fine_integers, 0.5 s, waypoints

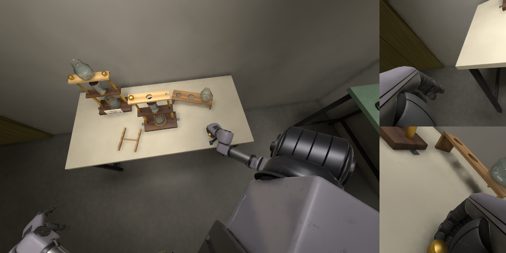R 276 -405 15, 0 0 -100, 87 -50 0, 21, tips 14 26 125, 22 63 126, 5 61 126, -12 62 122, -31 63 109. L 592 425 194, 0 0 -100, -100 0 0, 96, tips 15 12 123, 26 -105 124, 5 -106 125, -16 -106 122, -40 -102 103. Base. Camera 195 -47 932, 23 -32 -92, -81 -59 0
27573,-40459,1511,-27178,-15701,44,2113,1426,2584,12492,2182,6252,12583,500,6142,12564,-1213,6237,12185,-3135,6272,10927,59244,42457,19448,22214,-22213,1,9600,1504,1199,12309,2592,-10543,12443,500,-10619,12530,-1612,-10634,12168,-3972,-10202,10318,0,0,0

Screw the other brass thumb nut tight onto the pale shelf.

27976,-40163,3511,-27242,-15659,-49,304,1657,4847,11828,2073,4972,12209,500,5513,12325,-1099,5484,12186,-3003,5617,10928,59259,42504,19558,22215,-22213,1,9600,1500,1194,12310,2592,-10540,12445,500,-10616,12531,-1612,-10633,12168,-3972,-10201,10319,-5,-10,-1
